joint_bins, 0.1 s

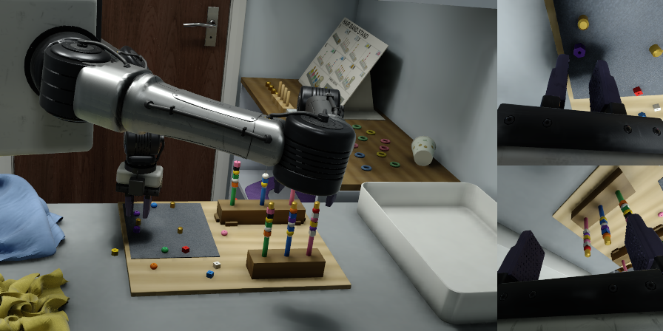R joints 84 45 -93 110 83 -84 20, 491 -199 247, 0 0 -100, -70 71 0, 94. L joints 55 36 -105 132 45 -85 -14, 253 113 72, 0 0 -100, 90 -43 0, 26. Torso joints 409. Base. Camera -179 -1295 831, 41 82 -39, 91 -40 11

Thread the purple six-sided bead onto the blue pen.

128 128 128 128 128 128 128 255 126 128 127 125 126 130 127 72 128 128 128 128
